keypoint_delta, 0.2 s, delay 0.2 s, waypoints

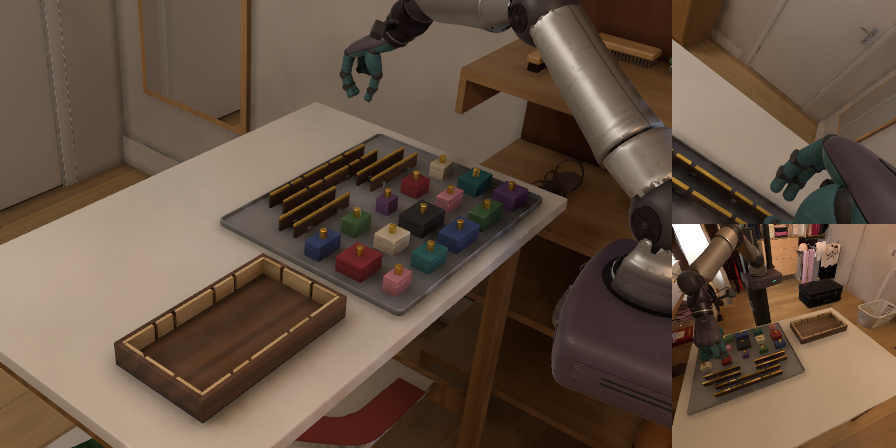R 89 674 1570, 0 100 0, -78 0 62, 21, tips 15 29 125, 24 64 126, 6 65 125, -10 40 66, -21 39 60. Base. Camera 880, 3 53 85, 100 -6 0

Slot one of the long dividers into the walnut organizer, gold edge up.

R500501501497500502504500497t500500500i500501500m500500500r500500500l500500500 B538525500
